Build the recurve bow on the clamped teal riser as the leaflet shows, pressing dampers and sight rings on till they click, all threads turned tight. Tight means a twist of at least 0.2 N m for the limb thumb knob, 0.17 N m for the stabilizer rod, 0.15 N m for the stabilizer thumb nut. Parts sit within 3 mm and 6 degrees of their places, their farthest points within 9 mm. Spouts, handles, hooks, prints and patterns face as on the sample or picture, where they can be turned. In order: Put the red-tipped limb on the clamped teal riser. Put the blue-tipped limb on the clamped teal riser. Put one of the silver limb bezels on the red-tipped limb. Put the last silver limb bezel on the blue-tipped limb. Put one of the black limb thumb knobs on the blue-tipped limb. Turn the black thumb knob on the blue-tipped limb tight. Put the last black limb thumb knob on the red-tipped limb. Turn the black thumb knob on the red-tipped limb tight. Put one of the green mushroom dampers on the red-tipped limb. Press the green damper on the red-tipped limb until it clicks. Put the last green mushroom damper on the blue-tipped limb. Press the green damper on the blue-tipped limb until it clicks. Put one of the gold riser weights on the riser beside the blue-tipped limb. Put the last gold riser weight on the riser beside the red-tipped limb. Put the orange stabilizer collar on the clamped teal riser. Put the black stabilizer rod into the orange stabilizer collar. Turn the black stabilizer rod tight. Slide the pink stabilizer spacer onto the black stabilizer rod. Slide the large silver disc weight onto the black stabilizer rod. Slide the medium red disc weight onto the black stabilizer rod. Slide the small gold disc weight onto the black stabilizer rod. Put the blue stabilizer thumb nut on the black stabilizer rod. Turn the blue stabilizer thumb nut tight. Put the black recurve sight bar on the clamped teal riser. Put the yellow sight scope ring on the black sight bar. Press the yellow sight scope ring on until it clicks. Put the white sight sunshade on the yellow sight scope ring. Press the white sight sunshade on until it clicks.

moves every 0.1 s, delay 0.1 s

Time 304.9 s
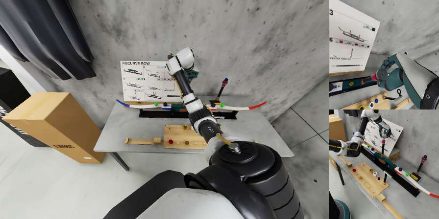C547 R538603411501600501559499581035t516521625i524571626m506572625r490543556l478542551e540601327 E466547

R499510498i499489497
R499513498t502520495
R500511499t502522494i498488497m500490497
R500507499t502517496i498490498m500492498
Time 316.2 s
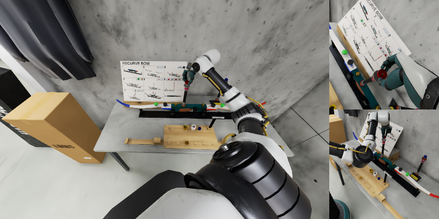C547 R537603410497600505455494589028t516526624i524569625m506570624r490543556l478542550e582585318 E466547

R499509499t501526491i499488497m500486495
R499509499t501520494i499491498m500489496
R499505499t501507498i499498499m500496499
Rt501499500i500502500m500501500
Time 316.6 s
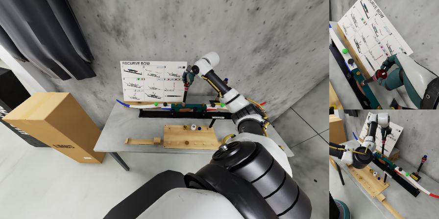C547 R537606410497600505455494589027t515527624i524568625m506570624r490543556l478542551e582586317 E466547

Rt500497500i500504500m500503500
Rm500503500
Ri500501500
Rt500497500i500501500r500499502l500500501
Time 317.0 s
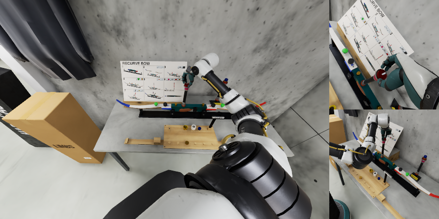C547 R537607410497600505455494589034t515524624i524572625m506573625r490543556l478542551e582586317 E466547

Rt500497500r500497503l501498503
R500498499t500497500i500501500r500498506l501497504
R500493499r500499504l501499505
R499488497i500501500l500500503
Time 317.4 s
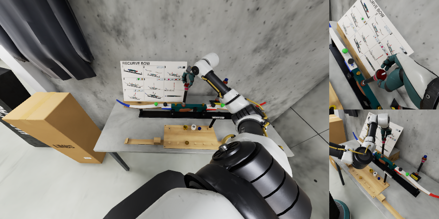C547 R537607410497600505455494589038t515521624i524573625m506573625r490540561l478539555e582586317 E466547

R494481492501502500500m501501501r500500502l500500503
R488480485500506500500r500500504l501499503
R479492474499511500500t500505500i500497500m500498500r500500503l501500501
R473507464499515500500t500500501i500501501m500499500r500500502l500500501
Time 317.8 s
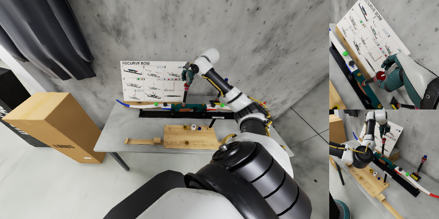C547 R534600406497600506461494592039t515520624i524574625m507574625r490540565l479539559e584584317 E466547

R474520459499518500500t500506500i500498500m500496499r500501500l500500499
R481525459499519500500t500498500i500501500m500501500r500500501l500500501
R489530460499519500500m500501500
R496532463499519500500i500501500
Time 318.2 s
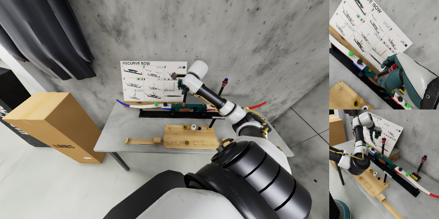C547 R526611388499600505488494599036t515522624i524573625m506573625r490540566l478539560e583596310 E466547

R500534464498519500500
R502535465498519500500
R505535465499518500500
R506535466499518500500
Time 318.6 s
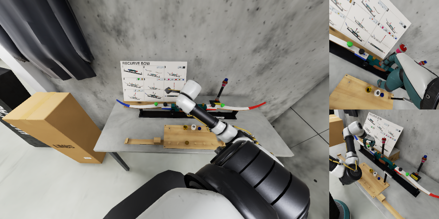C547 R526624376499600504512496599038t515521624i524573625m506573625r490540566l478539560e579608301 E466547

R508535467498519500500
R508535467498519500500
R509535468499519499500
R510535468499518499500
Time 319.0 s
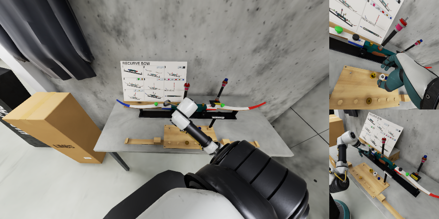C547 R530638362499600503538498592038t515521624i524573625m506573625r490540566l478539560e570622284 E466547

R511536469498518500500
R512537469498519500500
R512539470499519500500
R511541472499517499500
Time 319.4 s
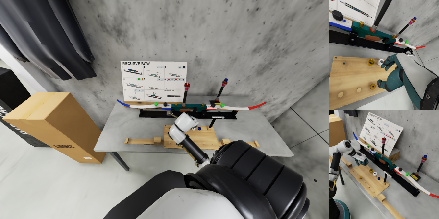C547 R535654349499600501561500579038t515521624i524573625m506573625r490540566l478539560e564629267 E466547

R508539479499512499500
R504535487499508500500
R502526494500504500500
R500517498
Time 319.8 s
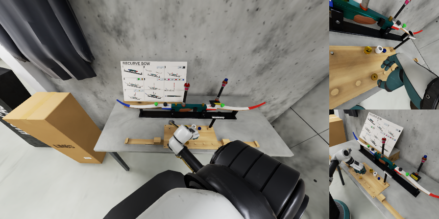C547 R539669342500600500573500568038t515521624i524573625m506573625r490540566l478539560e560631255 E466547

R499508499
hold
hold
hold
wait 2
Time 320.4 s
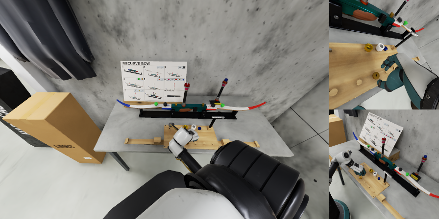C547 R539673341500600500573500568038t515521624i524573625m506573625r490540566l478539560e559631253 E466547

R499499502
hold
R498499501
hold
hold
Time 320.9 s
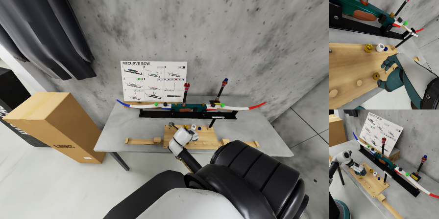C547 R539673342500600500573500568038t515521624i524573625m506573625r490540566l478539560e559631254 E466547

hold
R499502500500497500500
R499506500500494500500
R499512500500490500500
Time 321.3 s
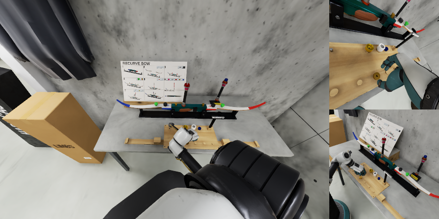C547 R539674342500600500572500570038t515521624i524573625m506573625r490540566l478539560e559631254 E466547

R499516500500487500500
R499517499500489500500
R499516499500493500500
R499512500
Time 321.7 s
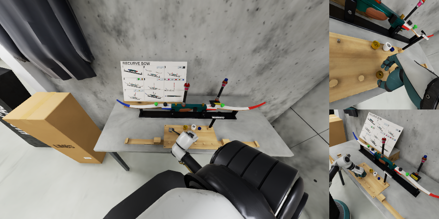C547 R539680342500600500560500580038t515521624i524573625m506573625r490540566l478539560e562630251 E466547

R499509500
hold
R499501500
hold
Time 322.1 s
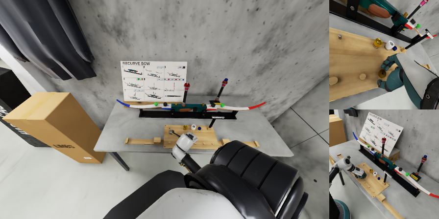C547 R539684342500600500559500581038t515521624i524573625m506573625r490540566l478539560e562630250 E466547

R499499500t500511500i500489500m500489500
Rt500504500i500498500m500498500r500500499l500500499
Rt500503500i500497500m500497500r500501500l501500500
Rt500503500i500495500m500495500
Ri500495500m500495500r500500501
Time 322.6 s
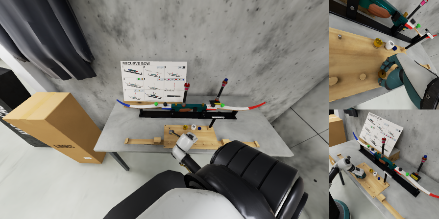C547 R539684342500600500559500581028t515526624i524569625m506569625r490540566l479539559e562630250 E466547

Rt500504500i500495500m500496500
Rt500505499i499498499m500498499r500500499l500500499
Rt501511497i499496499m500495498r500500497l500500498
Rt501516495i499493498m499493497l500500497
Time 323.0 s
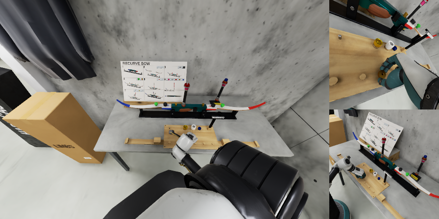C547 R539684342500600500559500581023t515527625i524565626m506565626r490540566l479539559e562630250 E466547

Ri499493498r500500497
R499496500t501516496i499491498m500491497r500500497l501500497
R499490500t501515496r500500497
R499479502r500500497l501501498
